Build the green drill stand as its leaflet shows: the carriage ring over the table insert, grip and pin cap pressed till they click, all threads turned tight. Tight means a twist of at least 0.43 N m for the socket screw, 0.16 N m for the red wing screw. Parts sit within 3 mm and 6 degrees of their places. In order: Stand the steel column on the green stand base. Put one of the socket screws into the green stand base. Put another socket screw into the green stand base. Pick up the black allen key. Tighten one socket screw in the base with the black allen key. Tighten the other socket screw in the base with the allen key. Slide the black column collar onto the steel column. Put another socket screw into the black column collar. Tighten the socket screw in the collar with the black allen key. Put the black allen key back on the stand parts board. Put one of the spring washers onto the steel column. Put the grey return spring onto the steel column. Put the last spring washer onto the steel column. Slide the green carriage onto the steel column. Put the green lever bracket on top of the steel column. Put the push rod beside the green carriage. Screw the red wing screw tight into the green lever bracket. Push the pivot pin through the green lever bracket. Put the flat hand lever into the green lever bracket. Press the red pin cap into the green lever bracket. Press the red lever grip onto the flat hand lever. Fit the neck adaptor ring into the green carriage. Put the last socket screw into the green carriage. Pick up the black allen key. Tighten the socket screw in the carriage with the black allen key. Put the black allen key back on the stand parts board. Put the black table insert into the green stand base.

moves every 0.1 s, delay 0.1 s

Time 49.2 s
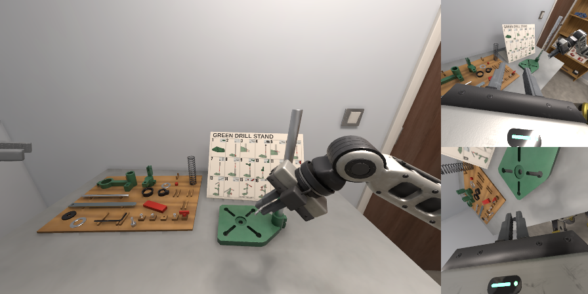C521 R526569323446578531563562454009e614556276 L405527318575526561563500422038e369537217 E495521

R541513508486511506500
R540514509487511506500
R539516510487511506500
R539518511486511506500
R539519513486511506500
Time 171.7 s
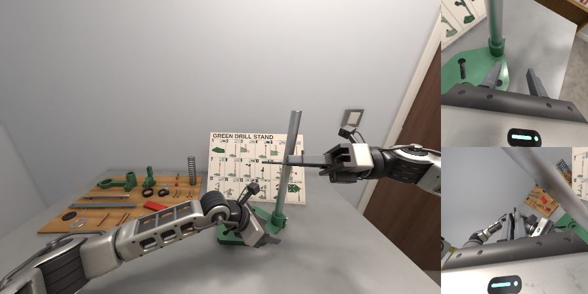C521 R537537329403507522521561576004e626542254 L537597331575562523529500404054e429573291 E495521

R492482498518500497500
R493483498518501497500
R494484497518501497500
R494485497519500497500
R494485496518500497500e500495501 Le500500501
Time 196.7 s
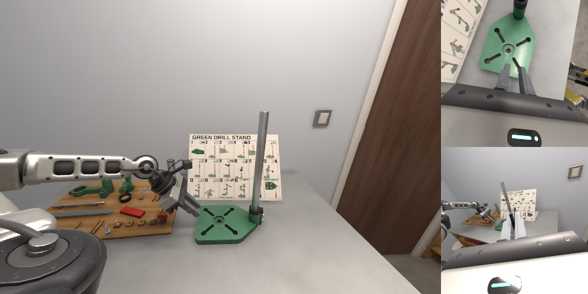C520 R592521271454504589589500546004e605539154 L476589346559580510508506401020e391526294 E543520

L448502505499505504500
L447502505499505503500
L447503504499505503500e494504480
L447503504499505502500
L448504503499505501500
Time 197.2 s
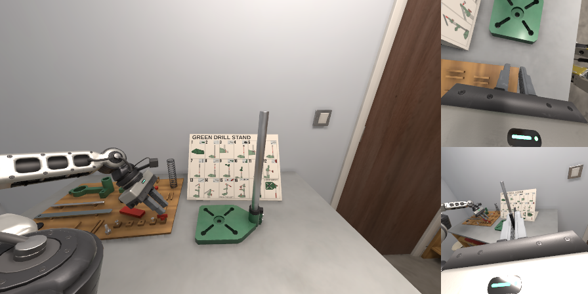C520 R592521271454504589589500546004e605539153 L450590348556583504500505400020e388526284 E543520

L448504502498506499500
L448504502498506498500
L449504503498506497500
L449505503497507495500
L451505503497508493500
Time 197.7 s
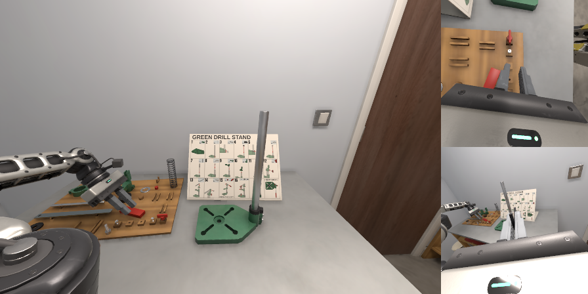C520 R592520271454504589589500546004e605539154 L422592349560580495490501401020e387530281 E543520

L459505503498508491500
L468505503498507491500
L481504502498505494500
L492502501
L498501501500501500500
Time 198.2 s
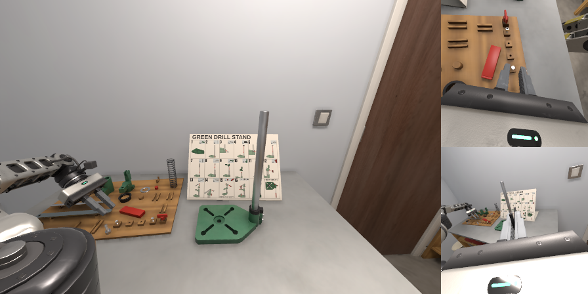C520 R592520271454504589589500546004e605539153 L405594350569571484478500402020e390536292 E543520

hold
hold
hold
hold
L505510498
L511518497
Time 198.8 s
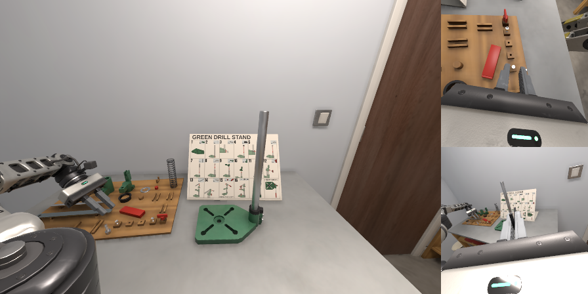C520 R592520271454504589589500546004e605539154 L405594351569571484478500403020e390537293 E543520

L512519498
L509515498
L507513498e499506496
L506511498
L504506500
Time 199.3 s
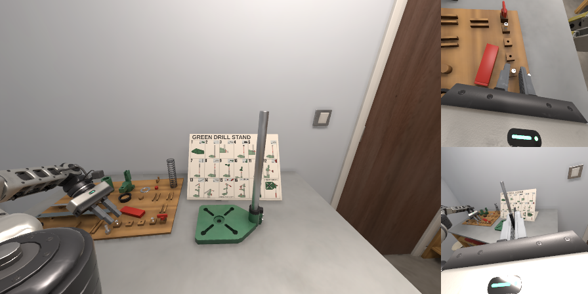C520 R592520271454504589589500546004e605539154 L409603349569571484478500403020e390539293 E543520

L501502500
hold
hold
L500500500500500500480
hold
hold
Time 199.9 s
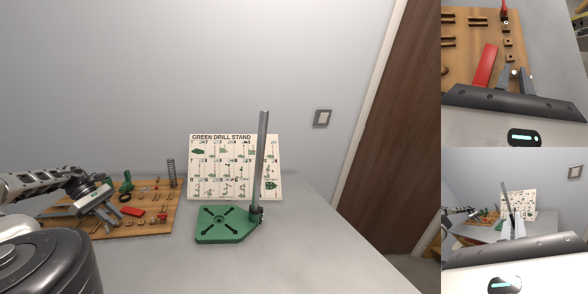C520 R592520271454504589589500546004e605539154 L410604349569571484478500403009e390539293 E543520

hold
L500495500
L500485500
L506479497
L516479493
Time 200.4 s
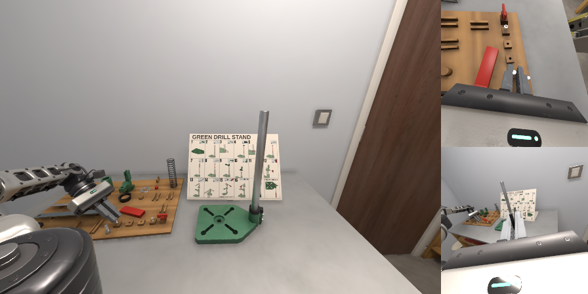C520 R592520271454504589589500546004e605539154 L411600349569571484478500403009e389538292 E543520

L528484489
L540488485
L547491482
L550493481
L550494481
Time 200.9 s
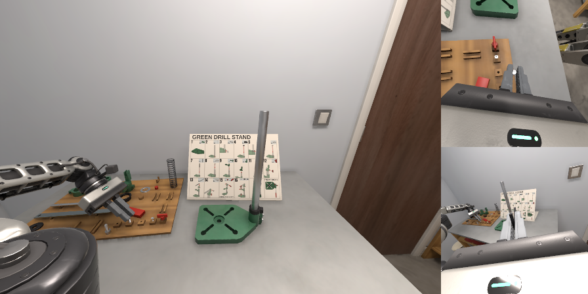C520 R592520271454504589589500546004e605539154 L430593341568571484478500403009e387533282 E543520

L550494481e499496491
L550494482e499500495
L550494483
L549495483500499503500
L546495484500499508500
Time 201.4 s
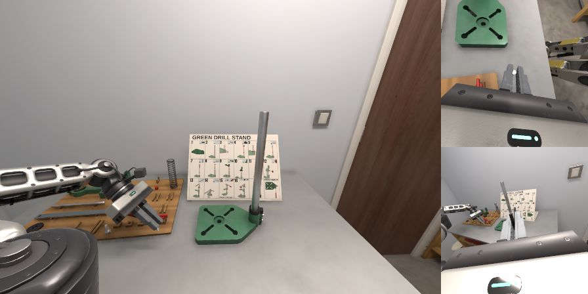C520 R592521271454504589589500546004e605539153 L457591331568571484478500403009e387531279 E543520

L542496486501500513500
L537497490501500516500
L532497493501500518500
L529497495501500518500
L527498497501500518500
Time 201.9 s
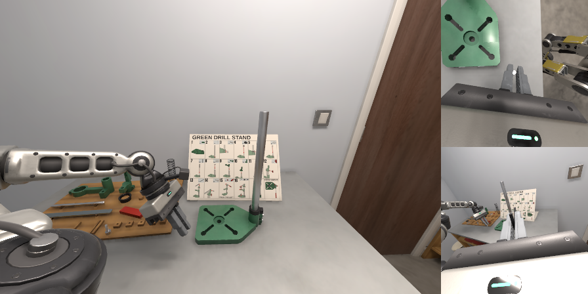C520 R592521271454504589589500546004e605539153 L479588325543589486478495403009e393525298 E543520

L525498498501500518500
L523498498501500518500
L523497499502500518500
L523497500502500518500
L522497499502501519500
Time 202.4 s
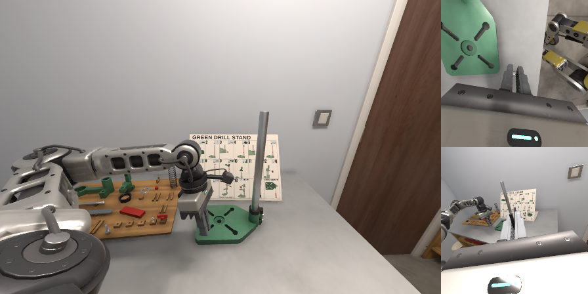C520 R592521271454504589589500546004e605539153 L491587324514598488480491402009e408539322 E543520

L517498499502501515500
L508499499
hold
L499500500500500500500
hold
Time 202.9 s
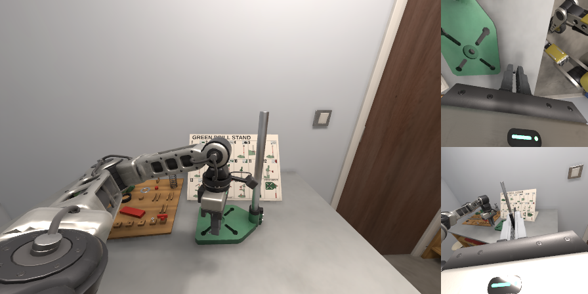C520 R592521271454504589589500546004e605539153 L496586324498600490481490402009e428551334 E543520

hold
L509499499501501508500e526501511
L519498499502502515500e551500519
L525496500503502518500e558486519
L524495501503502518500e554471514
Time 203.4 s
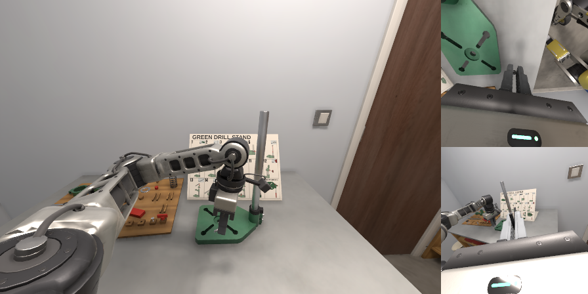C520 R592520271454504589589500546004e605539153 L501585324483598492481489403009e439551338 E543520

L524495502504502518500e555465509
L526495502504503518500e555465502
L528495502505503517500e559463495
L530496503506503517500e561465488
L535495505507504516500e563467480
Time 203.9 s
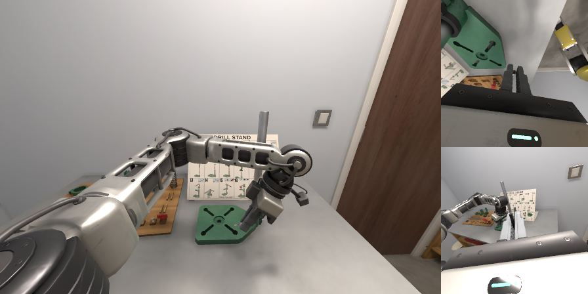C520 R592521271454504589589500546004e605539153 L516583325451587501480490403009e469533341 E543520

L539495507508504515500e567471471
L542499512510504514500e566481464
L544503517512503511500e563493459
L540512526514503506500e551508464
L533521534515502502500
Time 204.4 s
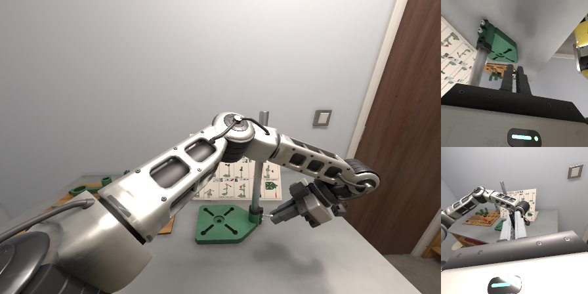C520 R592521271454504589589500546004e605539154 L539583333431569521476505403009e509523321 E543520

L523529538516500498500
L515532537516499495500
L500527530515498494500
L488521521513497493500
L488513512508498495500
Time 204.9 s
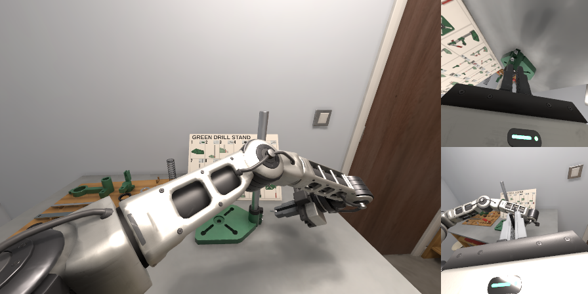C520 R592521271454504589589500546004e605539154 L544596350434566537481533408009e514533318 E543520

L495506505503499498500
L499502502501499499500
hold
L499501500500500500500
hold
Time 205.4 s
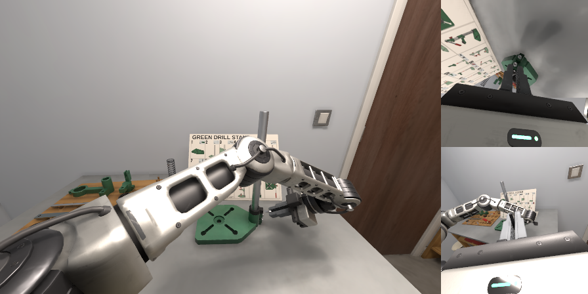C520 R592521271454504589589500546004e605539153 L543598351436566539483537409009e513533319 E543520

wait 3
L499499500
L498498501500499501500
L497498501
L496500501
hold
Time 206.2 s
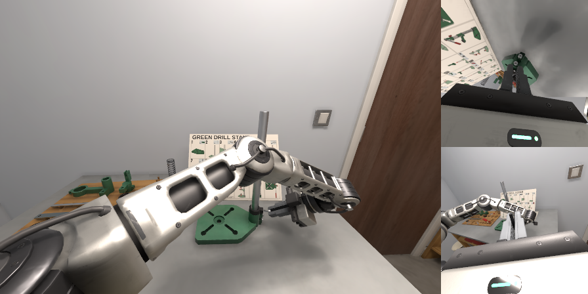C520 R592521271454504589589500546004e605539153 L542597352434565538483536408009e513533320 E543520

hold
hold
L498500500
L496500501
L495500501
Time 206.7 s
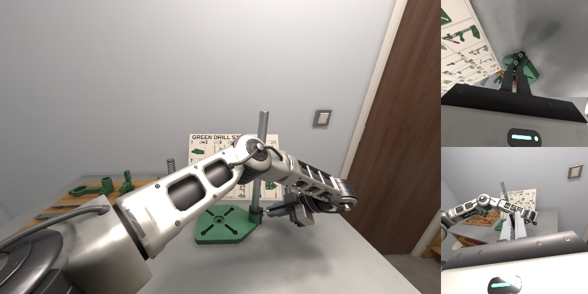C520 R592521271454504589589500546004e605539154 L541597352434565538483536408009e512532320 E543520

L495500501
hold
hold
hold
L500500500500500500510
L500500500500500500508
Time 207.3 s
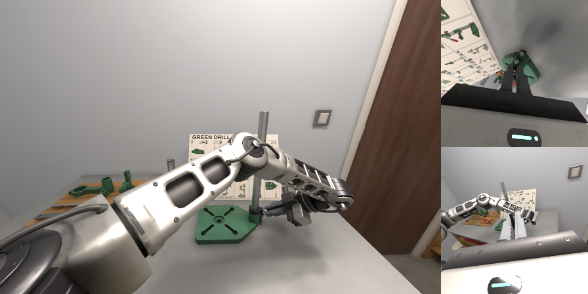C520 R592521271454504589589500546004e605539153 L539597352435565538483536408009e510531322 E543520

hold
hold
L504495497
L513487492
L517482489500501497500
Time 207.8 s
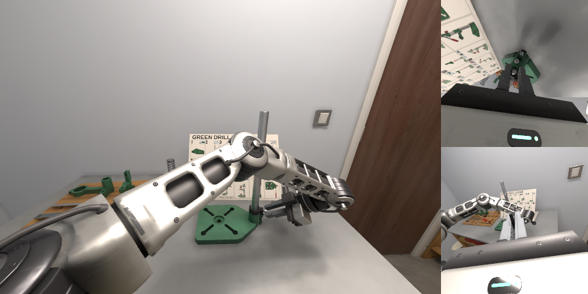C520 R592521271454504589589500546004e605539153 L540597352434565538483536408017e511531321 E543520

L514482489499502492500
L506482490498503487500
L499481490497504484500
L494479489496504482500
L492478488496503482500
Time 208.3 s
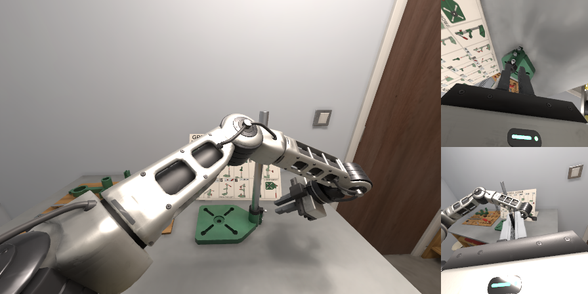C520 R592521271454503589589500546004e605539154 L544586346451578539486537408017e501517325 E543520

L490477489496503482500
L489477489496502482500
L488476490496501482500
L487476491496501482500e451485508
L486476492496501482500
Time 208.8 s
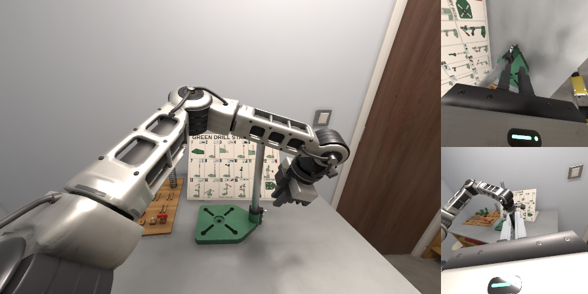C520 R592521271454503589589500546004e605539153 L539573340483592535494534406017e476506332 E543520

L484475493495501482500
L483476495495501482500
L482478498496500482500
L481481501496500482500
L479484504496500482500
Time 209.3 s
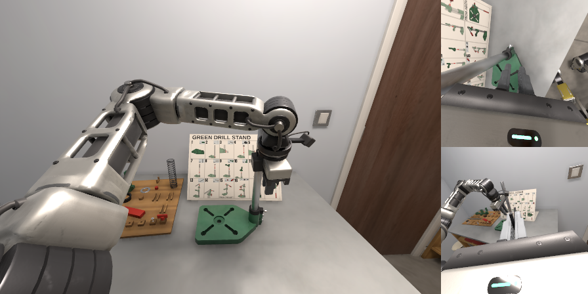C520 R592521271454503589589500546004e605539153 L531561337513595528502528404017e452507334 E543520

L478485506496500482500
L477485507496499482500
L475486507496499483500
L473486508497500482500
L472486508497500482500
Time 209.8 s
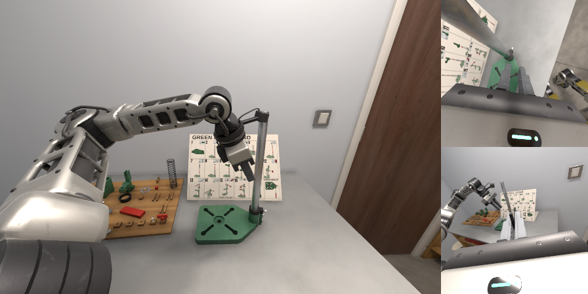C520 R592521271454504589589500546004e605539153 L517552340547586521511518402017e419526328 E543520

L471486507497500482500
L471486507498500482500
L469485506498500482500
L468484504498501481500e479545470
L467483503498502481500
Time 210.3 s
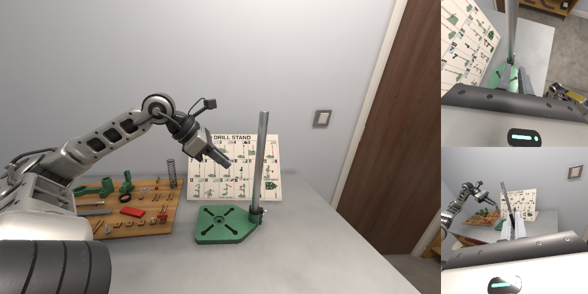C520 R592521271454504589589500546004e605539153 L503545344571568518515510402017e404544316 E543520

L466482502499502482500
L465481500499502482500
L464480497499503482500
L464479494500504482500e504532482
L464477492500505482500e507528488
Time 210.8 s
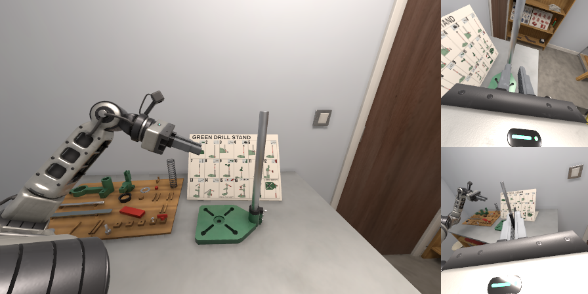C520 R592521271454504589589500546004e605539154 L484535344591539513513502401017e398565301 E543520

L464476490500506483500e503519488
L464476487500507484500e499510487
L466476486500508485500e501508492
L476482489500506488500
L489492494
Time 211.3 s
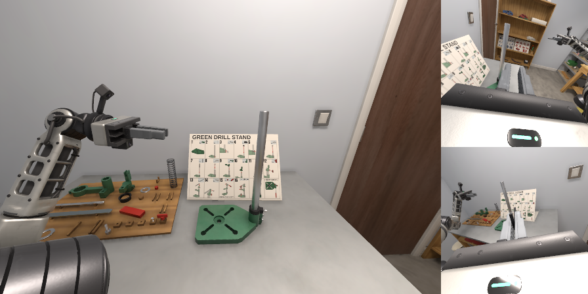C520 R592520271454504589589500546004e605539154 L464522338600508502502500400017e400575295 E543520

L498498498500501499500
hold
hold
hold
hold
B500500505
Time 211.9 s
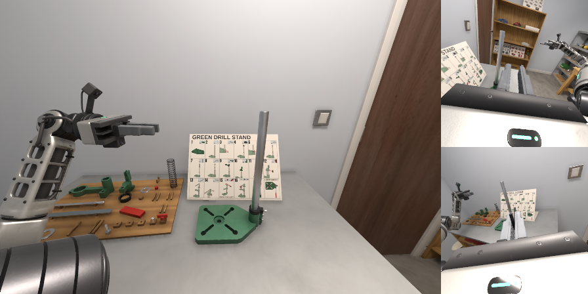C520 R592521271454504589589500546004e605539154 L461520337600503500500500400017e401577295 E543520

B500500513
B500500523
B500500532
R500500501 L499500500 B500500541
B500500550
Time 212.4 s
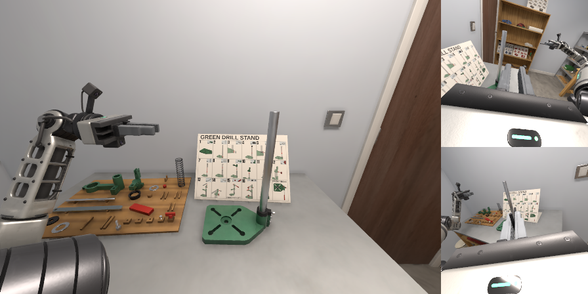C520 R592521271454504589589500546004e605539154 L461520337600503500500500400017e400576295 E543520

R499500501 B500500557
B500500563
B500500569
B500500574
L499500500 B500500577
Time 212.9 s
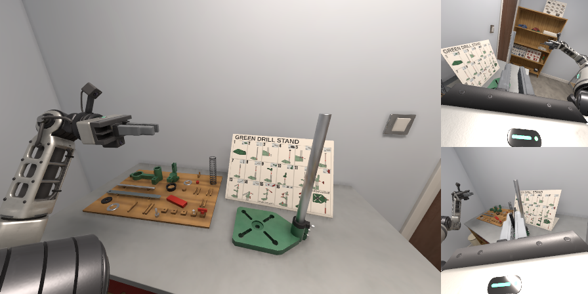C520 R592521271454504589589500546004e607539157 L461520337600503500500500400017e398576292 E543520

B500500580
B500500582
B500500582
B500500581
R500500500 B500500579
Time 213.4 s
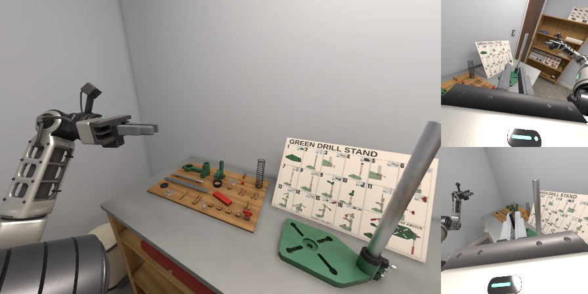C520 R592521271454504589589500546004e607539157 L461520337600503500500500400017e398576292 E543520

B500500576
B500500571
B500500566
B500500560
L501500500 B500500553
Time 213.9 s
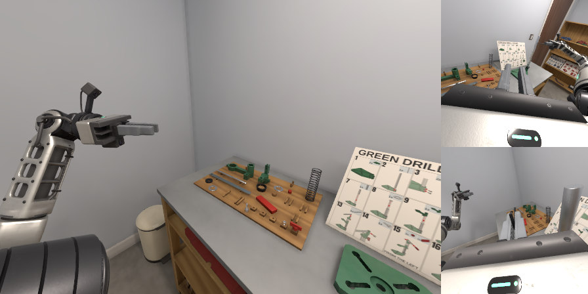C520 R592521271454504589589500546004e605539154 L461520337600503500500500400017e401576294 E543520

B500500545
B500500537
R501500499 B500500528
L501500500 B500500519
B500500509
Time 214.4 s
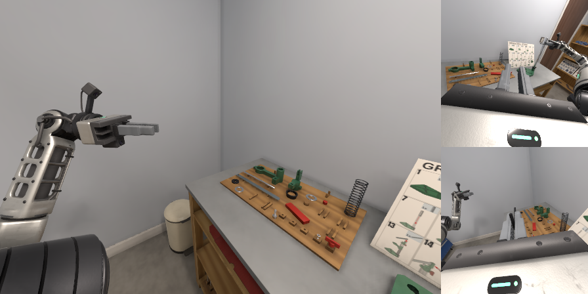C520 R592521271454504589589500546004e605539154 L461520337600503500500500400017e401576294 E543520

R500500499 L501500500
hold
hold
hold
E496500
E480500
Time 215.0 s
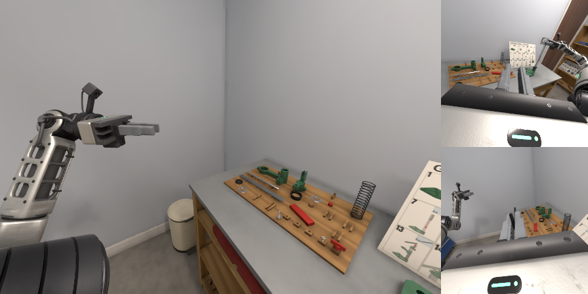C520 R592521271454504589589500546004e605539153 L461520337600503500500500400017e401576295 E543520

E452501
E419501
E388501
E366501
E353501
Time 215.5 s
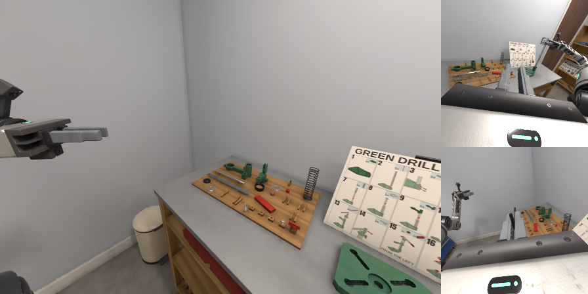C521 R571521301426504567567500574004e624539196 L425520316594503535535500406017e383576256 E522520

E352501
E363501
E385501
E416501
E450500
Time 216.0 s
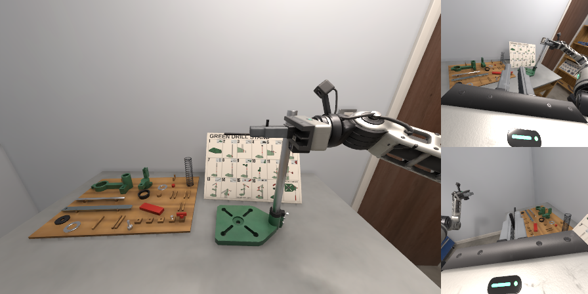C521 R504520331400504500500500600004e614539288 L385520245546503589589500454017e394576171 E480521

hold
hold
hold
hold
hold
hold
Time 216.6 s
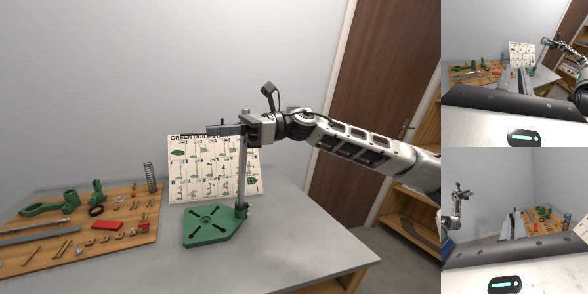C521 R491520330401504488488500599004e605539302 L384520231535503594594500465017e402576159 E473521

R511516494495500498500 L509506517496500502538
R523533489490501496500 L517512534491500504500
R531542487487501495500 L524516543489499505500e493487498
R533543486485501494500 L526518543488499505500e490485500
R532540487484502493500 L527520543488500505500e487481501
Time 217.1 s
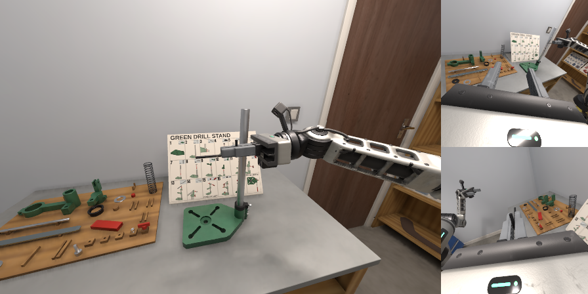C521 R501534326401507489490516598004e612539292 L391525245534517593594501466055e400573158 E473521

R531535488483502493500 L528520542488500505500e484476503
R529530490482502493500 L529521540488500504500e482473505
R526527492482503492500 L530522539489501504500e480469509
R524523494482503492500 L531523539489501503500e477465514
R523520495482503493500 L532522538490502503500
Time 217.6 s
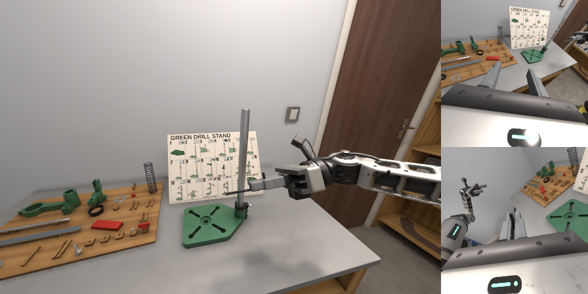C521 R517551320402517490499547588004e619534274 L407536267533540586593501464055e391560161 E473521

R521518497483504494500 L533522537491503503500
R520515497483505494500 L534522536492504502500
R519513497482505493500 L534523536493504501500
R518512498482505493500 L534523535494505501500
R517512499483505494500 L535523535495506500500
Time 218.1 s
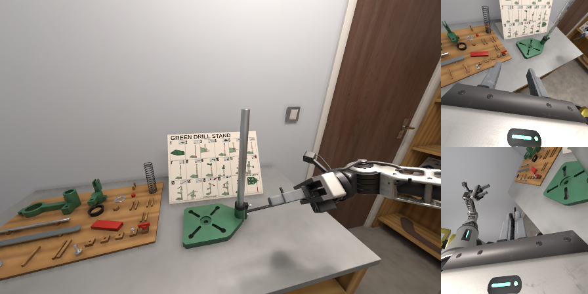C521 R529561318404526491514575564004e620527265 L427550288537555575590499457055e377533182 E473521

R517511499483506495500 L536522535497507499500e493465555
R516509500483506495500 L537522534499508499500
R515508500483506494500 L536521534500509499500
R514508501483506494500e499493495 L537522534501510498500
R514507501483507495500 L537522534502510498500
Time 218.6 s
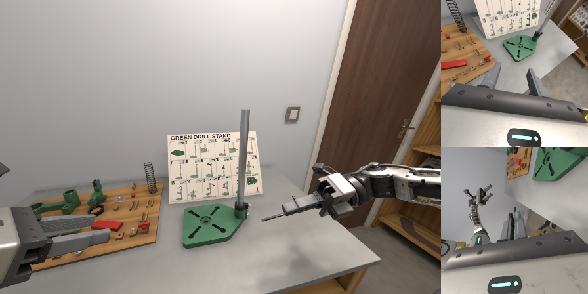C521 R537565318406533493528588538004e619523262 L445560305548556567583496445055e376521206 E473521

R514506501483507496500 L538522533503509498500e513497557
R513505502483507496500 L538521532503509498500
R512505502483508496500 L538521532504509499500
R512505502483508496500 L538521532504508499500
R512505503483508496500 L539521531504507499500e523516547
